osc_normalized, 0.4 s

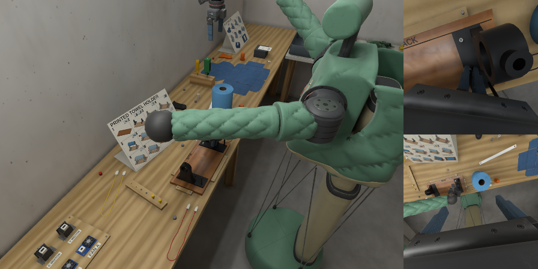R 630 -131 619, 0 0 -100, 0 -100 0, 110. L 553 32 52, 15 -8 -99, -50 -87 -1, 8. Base. Camera 146 1041 1098, 32 -67 -67, -90 -43 -1

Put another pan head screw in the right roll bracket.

[0.000, 0.000, 0.000, 0.000, 0.000, 0.000, -1.00, -0.001, -0.002, -0.027, -0.010, -0.004, -0.001, 0.87, 0.000, 0.000, 0.000]
